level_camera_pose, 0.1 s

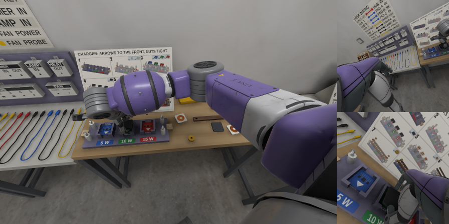R -180 446 314, 13 98 -13, -9 14 99, 28, tips 16 18 107, 16 77 108, 6 45 63, -10 43 56. L -389 123 -134, 0 100 0, 53 0 -85, 96, tips 15 12 123, 21 -106 124, 4 -106 125, -13 -107 122. Base. Head -32 49. Camera 500, 0 75 66, 100 0 0
R455611329513598487491514599028t500500500i500500500m500500500r500500500 L403531216500600500553500415096t500500500i500500500m500500500r500500500 B500500500 E500500

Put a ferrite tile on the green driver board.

R455612329513598487491514599013t500512496i502488496 E501499
